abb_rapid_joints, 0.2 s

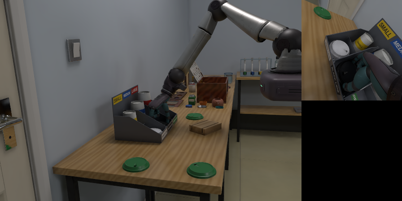R joints 30 63 26 92 -136 -13 74, 591 6 38, -1 0 -100, 73 68 -1, 50, tips 15 2 124, 15 90 125, 6 44 67, -10 41 59, -22 41 54. Torso joints 762. Base. Camera 229 1168 427, 31 -92 -22, -95 -31 -5
MoveAbsJ [29.5,63.4,26.2,92.5,-135.7,-13.4,74.1], vmax, fine, tool0;
g_MoveTo 50.5;
Set_thumb [15.2,1.5,124.1];
Set_index [14.8,90.4,125.4];
Set_middle [6.2,43.6,66.6];
Set_ring [-9.8,41.3,59.0];
Set_little [-21.6,40.7,53.8];
Set_torso [761.9];
Set_base [0.0,0.0,0.0];

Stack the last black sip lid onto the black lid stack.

Set_thumb [15.7,0.4,124.1];
Set_index [14.8,90.9,125.3];
Set_middle [6.2,43.7,66.5];
Set_ring [-9.8,41.4,58.7];
Set_little [-21.3,40.7,53.8];
Set_base [-0.1,0.0,0.0];
